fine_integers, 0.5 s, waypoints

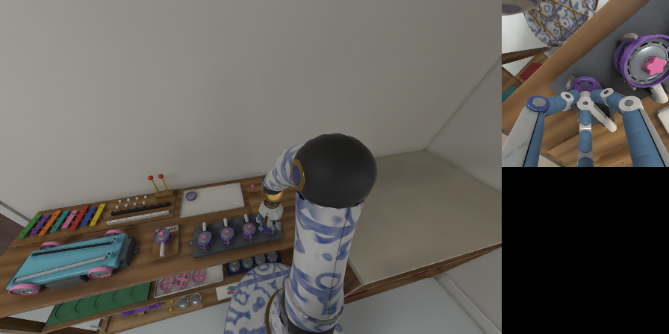R 364 -27 841, 0 -3 -100, 93 36 -1, 19, tips 0 -17 147, 15 8 146, -17 10 146. Base. Camera 22 132 1486, 73 -17 -66, -22 -98 0
36442,-2661,84101,17706,25781,-399,1929,0,-1700,14652,1455,830,14648,-1653,971,14592,0,0,0

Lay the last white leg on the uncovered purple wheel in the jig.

36306,-2729,83900,17786,25678,-518,2393,0,-1980,14672,1697,963,14639,-1785,1031,14610,7,6,0
